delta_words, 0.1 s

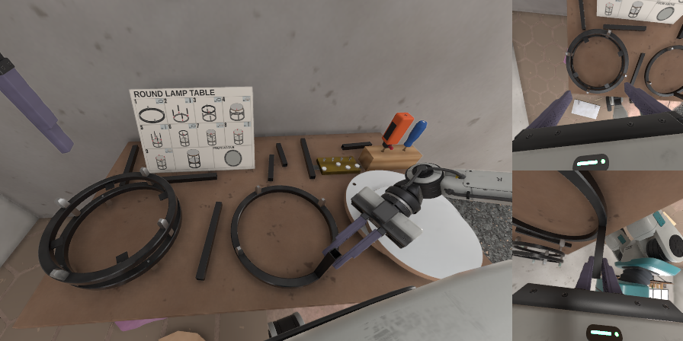R 170 441 152, -75 48 -45, 52 0 -86, 19. L -373 193 222, 0 100 0, 96 0 29, 128. Base. Head -17 47. Camera 1167, 0 73 69, 100 0 0

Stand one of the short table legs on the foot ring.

R down 5 tipright 2 open 21 L away 1 tipaway 0 B500500500
